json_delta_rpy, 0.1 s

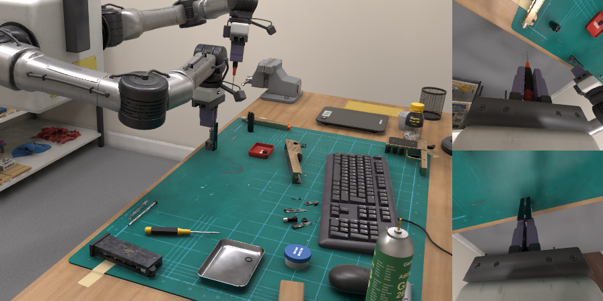R 432 109 79, 0 0 -100, -10 -100 0, 3. L 416 369 204, 0 -17 -99, 34 -93 16, 14. Base. Camera 919 -1139 554, -30 87 -38, 94 34 5

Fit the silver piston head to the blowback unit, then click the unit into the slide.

{"right": {"position": {"x": -0.1, "y": 0.1, "z": -1.0}, "rotation": {"roll": 0.0, "pitch": 0.0, "yaw": 0.3}, "grip": 0.04}, "left": {"grip": 0.00}}
